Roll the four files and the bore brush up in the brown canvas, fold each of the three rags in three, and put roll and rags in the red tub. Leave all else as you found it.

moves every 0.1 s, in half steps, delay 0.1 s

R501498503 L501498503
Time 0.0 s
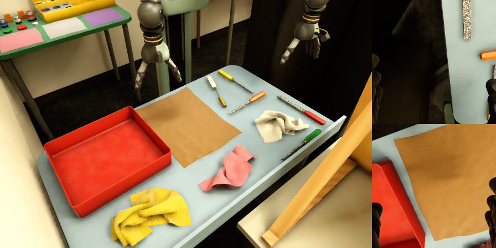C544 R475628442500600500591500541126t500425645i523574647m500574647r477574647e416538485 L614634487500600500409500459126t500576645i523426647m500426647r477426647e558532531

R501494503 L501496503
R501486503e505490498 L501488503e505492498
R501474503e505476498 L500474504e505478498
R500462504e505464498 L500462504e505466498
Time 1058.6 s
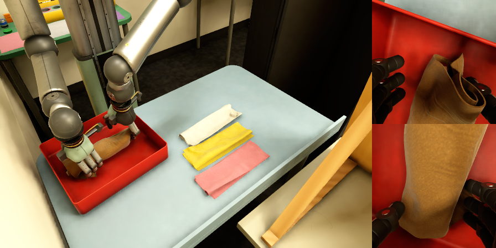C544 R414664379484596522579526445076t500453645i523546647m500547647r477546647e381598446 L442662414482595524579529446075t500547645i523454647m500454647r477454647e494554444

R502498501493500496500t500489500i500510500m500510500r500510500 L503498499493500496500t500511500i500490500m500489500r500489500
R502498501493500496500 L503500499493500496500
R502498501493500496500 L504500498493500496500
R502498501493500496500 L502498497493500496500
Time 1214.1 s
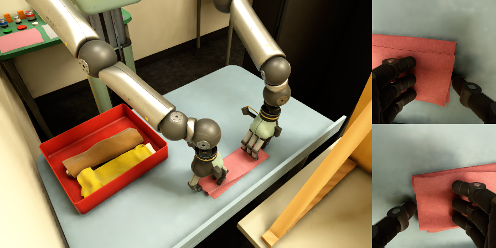C544 R516669362507600504580492559043t500469644i523530647m500530646r477530647e440585406 L561670395493600495580509559044t500531644i523470646m500470646r477471647e532563457

L495502504t500500501
Rt500498501 L495504504
hold
Rt500500501i500499500m500499500r500499500 Lt500499500i500501500m500501500r500501499
R498506503t500502500r500497499
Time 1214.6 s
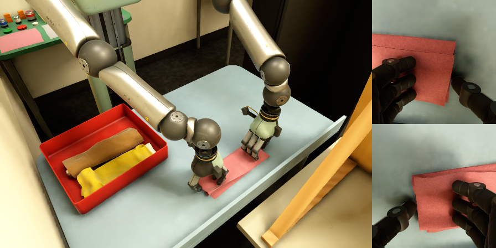C544 R516669362507600504580492559043t500469645i523530647m500530646r477530647e440585406 L561670395493600495580508559043t500531645i523470646m500470646r477471647e531563456

Rt500506499i500497500m500497500r500496499 Lr500501500
R499506504t500508498i500496499m500496499r500495499 L493504503t500499500r500501500
Rt500506499 L492504502t500495500i500502500m500502500r500502500
R500504507t500507499i500496499m500496499r500496499 L490504501t500492498i500504499m500503499r500504499
R500504507504500498500t500506500i500496500m500497500 L489504502498500503500t500493499i500503500m500503500
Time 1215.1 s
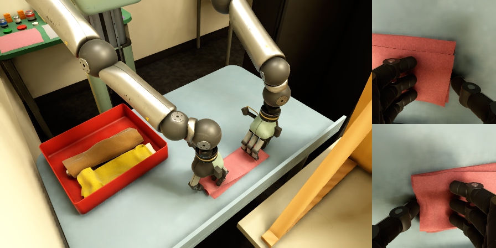C544 R516669362507600504580492559036t500473643i523527646m500527646r477526646e441585406 L561670395494600495580508559042t500531644i523471646m500471646r477472647e531563456

Rm500497500r500497500 Lt500492499i500504500m500504500r500504500
R497504508t500505500i500497500m500497500r500497500 L492502504i500503500r500503500
R499504509t500504500i500497500m500497500r500496500 L489502502t500494499i500504499m500504499r500504499
R499502509501500498500t500504500i500497500m500497500 L489502502498500503500t500495499i500504499m500504499r500504499
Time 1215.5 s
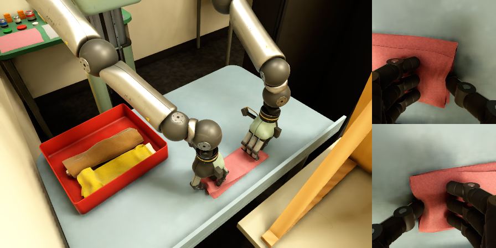C544 R517669362507600505580491559026t500479643i523523646m500523645r477522646e441584405 L560671395493600494580509559030t500523643i523475646m500475646r477477646e531564456

Ri500497500m500497500r500497500 Lr500504500
R497502505501500498500t500501500 L494500506t500497500i500503500m500503500
Rt500499501
Lt500499501
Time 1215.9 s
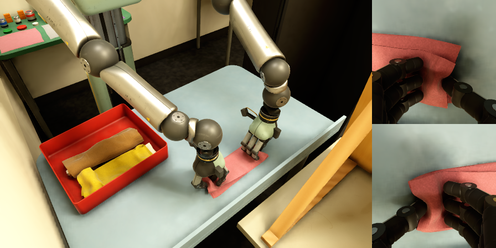C544 R517670363508600506580490559019t500482643i523520646m500520645r477519646e441585406 L560671394491599494580511559022t500519642i523479645m500479645r477481646e531564456

Rt500498502i500500501m500501501r500500501 Lt500501501
Rt500497502 Lm500500501
Lt500502502i500500501
Ri500501500r500501500 L494500506t500503502r500499501
Ri500501500 Lt500504502i500499501
R497504505501500498500t500497501i500501500 L492500504t500502501
Rt500498501i500499500m500499500r500499500 L492502504499500502500t500498500i500502499m500502499r500502499
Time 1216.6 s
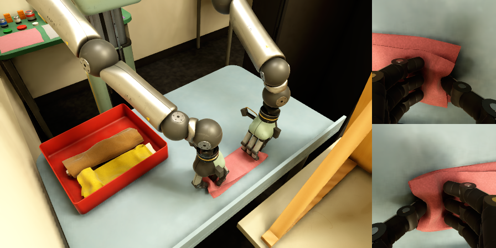C544 R517669363508599506580490559020t500482643i523520646m500520646r477519646e441585406 L559671394491599493580511559021t500518643i523479646m500480646r477480646e531564456

R498504506503500499500t500499501r500499500 L492502504t500495499i500504499m500504499r500504499
R498504506503500499500t500502500i500498500m500498500r500498500 L491502503498500503500t500494498
R499504509502500497500t500506499i500496499m500497499r500497499 Lt500495499m500503500
R499506509t500507498m500497499r500497499 L493500503498500503500t500496500i500503500m500503500r500503500
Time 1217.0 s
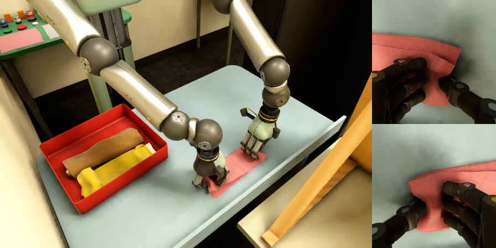C544 R518669363509599506580489559020t500481644i523519646m500519646r477518646e442584406 L559671394490599492580513559014t500515642i523482646m500483645r477483646e531564457

R499504509i500497499m500497499r500497499 L492500502t500497500
R499502509502500497500t500504499i500497499m500497499 L491500503498500503500t500497500i500503500m500503500r500503500
R500502507r500498500 L491500503t500497499i500503499
Lm500503500r500502500
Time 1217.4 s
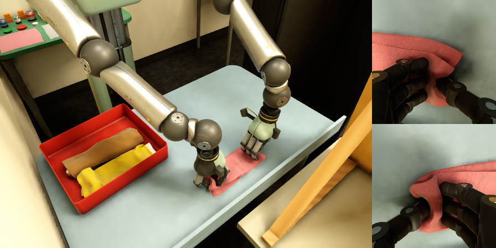C544 R519670364511599507580487558011t500487642i523515645m500517645r477515645e441585406 L558671393488599491579515559008t500511642i523485646m500485646r477486646e531564457

L492500504497500501500t500497500i500502500r500502500
Rm500497500r500499500 Li500502500
Ri500499500 Lm500502499r500502499
R497502505t500502500 Lt500498500i500502500m500503499r500503499
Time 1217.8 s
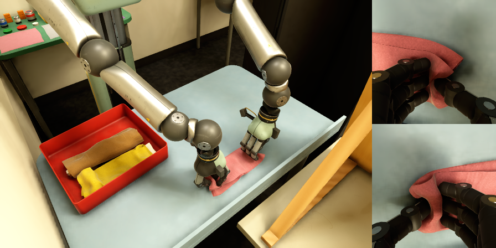C544 R519670364511599507580487558011t500487642i523515645m500517646r477514645e441585406 L558671393488599490579516559005t500510642i523487645m500487646r477488646e533564458

R497502505503500499500 Li500502500
Ri500499500r500499500 Lt500498500
Rt500503500 Lm500504499
L497500505t500498499i500502499r500501500
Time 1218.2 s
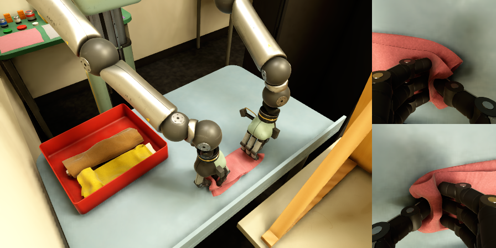C544 R519670364511599508580486558011t500488642i523514645m500516646r477514645e442584406 L557671393488599490579516559004t500509642i523488645m500487646r477490645e533564458

R496502507
Ri500498500m500496499r500498500 Lt500497499i500502500r500501500
Rt500503499
hold
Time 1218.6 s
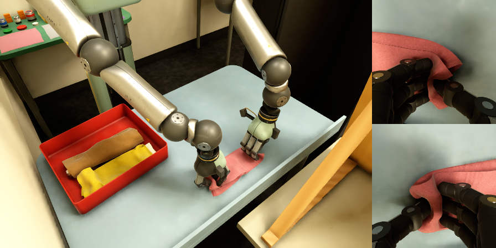C544 R519670364511599508580486558011t500488643i523514645m500517646r477513645e442584406 L557671393487599490579516559004t500508642i523489645m500487646r477490645e533564458

Lr500501500
Lm500504499
hold
Lr500501500
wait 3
R496500507 L497498505
hold
R497498505
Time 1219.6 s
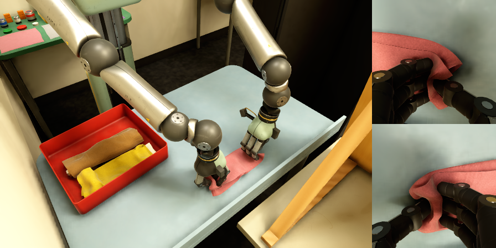C544 R519670364511599508580486558011t500488643i523513645m500517646r477513645e441584406 L558671393487599490579516559003t500508642i523490645m500487646r477491645e533564458

L496496507
R498498506t500504499 Lr500501500
Lm500504499
Ri500499500m500495499 Li500501500
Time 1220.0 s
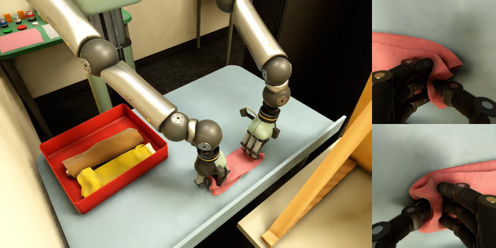C544 R519669364511599508580486558011t500488643i523513645m500517646r477512645e442584406 L557671393487599490579516559003t500508642i523490645m500487646r477491645e534564459

Rr500499500
R497498505
Ri500498500r500498500 Lt500497499
Lm500505499
R495496504 L497496505
R495494504499498502500t500505499m500495499 L497494505501500498500r500501500
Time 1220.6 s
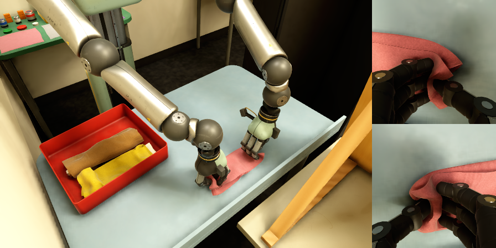C544 R520669364511599508580486558010t500488643i523512646m500516646r477512646e442584406 L558671393487599490579516559003t500508642i523490646m500488646r477491645e534563459

R496494502498500503500 L495492504
R496492502496500502500m500495499 L494492506501500498500i500501500
R495492504496500502500t500504499i500498499r500498499 L496492507
R495494504m500496499 L494492506t500496499
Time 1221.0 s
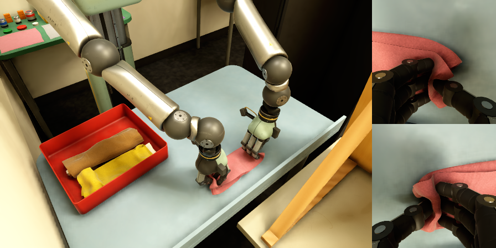C544 R520669364510599507580488559005t500491643i523511646m500514646r477511646e442584406 L558670393488599491579515559002t500508642i523491645m500488646r477492645e534563459

Rm500496499
Lr500501500
R496496502r500499500 Li500501500m500505499
hold
Li500502499m500506498r500502499
Rt500503499m500495499r500499500
R495496504i500498500 Lt500496499
R492496504 L496496507i500501500r500501500
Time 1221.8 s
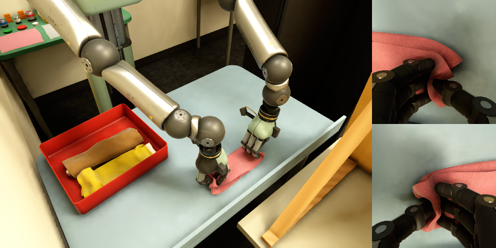C544 R519668364509599506580489559004t500492643i523510645m500513646r477509645e442585407 L558669393488599491579515559002t500507643i523492645m500488647r477493645e535562459

Rr500499500
Rt500503499r500498500
Rm500495498 Lt500496498
Lm500507498
R496496502 L494494506501500498500
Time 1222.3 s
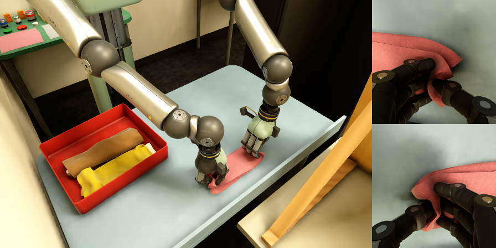C544 R519668365509599506580489559003t500492643i523509645m500513647r477508645e441586407 L558669393488599491579515559002t500507643i523492645m500488647r477493645e535562459

R496492502 L494492506t500497499m500506498
R496488502499500502500 L495488504
R495486504 L495484504
R495482504499500502500t500502500 L493482503501500498500
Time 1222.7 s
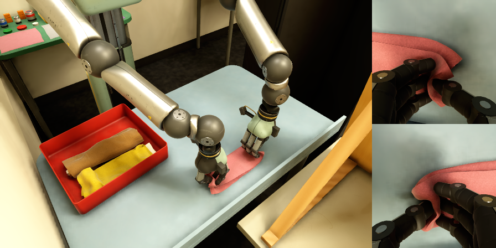C544 R519667364508599506580490559003t500492643i523509645m500513647r477508645e441586407 L557668393489599491579514559002t500507643i523492645m500488647r477494645e536561460

R493482503 L492482504
R492482502499500502500 L488482504501502498500
R489484502i500499500 L488482504
R486482503497500501500m500495499 L486482503502500497500
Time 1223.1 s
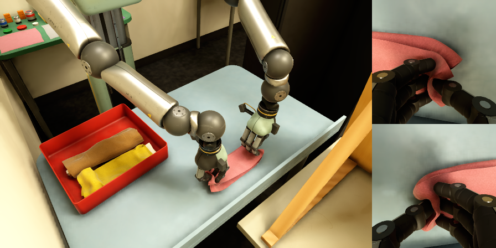C544 R518664365507600505580491559003t500492643i523509645m500513647r477508645e440587408 L556665393490599492580513559002t500507643i523493645m500488647r477494645e539559461

R484482502496500499500 L485482504
R482484502496500502500t500503499 L481482504501500498500t500497499
R482482502496500502500 L481482504501500498500
R483486503496500499500 L483486503
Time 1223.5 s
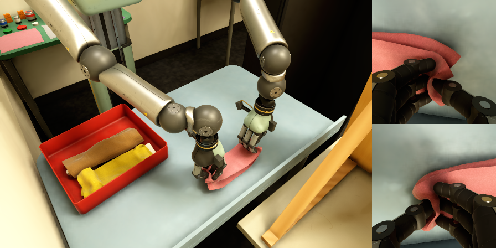C544 R516661365506600503581493559003t500492643i523509645m500513647r477508645e438591410 L554662393492599493580511559002t500507643i523493645m500488647r477494645e541557463

R487490501 L489490502503500499500
R492494502 L492492502
hold
R496498502
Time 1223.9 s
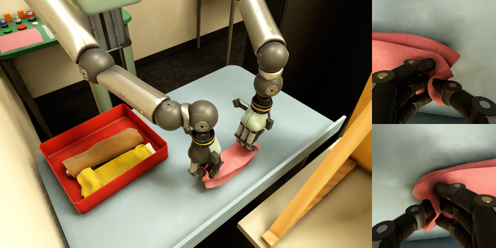C544 R514659365507600501581494559003t500492643i523509645m500513647r477508645e435594412 L551660393492600495580509559002t500507643i523493645m500488647r477494645e542556463

hold
hold
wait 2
R500498500 L499498502
hold
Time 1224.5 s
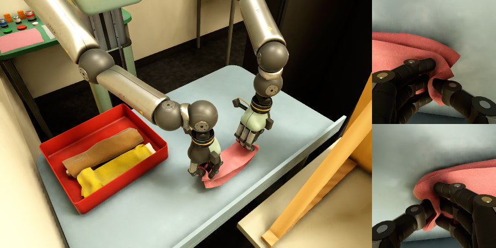C544 R513659365506600501581494559003t500492643i523509645m500513647r477508645e435595412 L551660393492600495580509559002t500507643i523493645m500488647r477494645e542556463

L497498501
hold
hold
hold
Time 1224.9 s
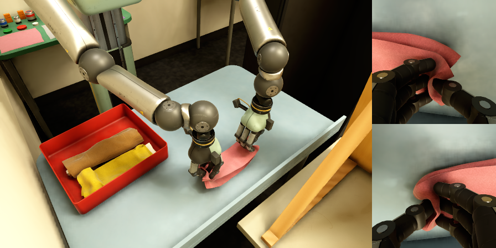C544 R514659364506600501581494559003t500492643i523509645m500513647r477508645e436594412 L551660393492600495580509559002t500507643i523493645m500488647r477494645e541556462

hold
R496490502e502488497 L498490503e496492495
R496474502e502472497 L498474503e494476494
R499458502e503456495 L498458503e494464494
R498448503e505452496 L496448502e496458495
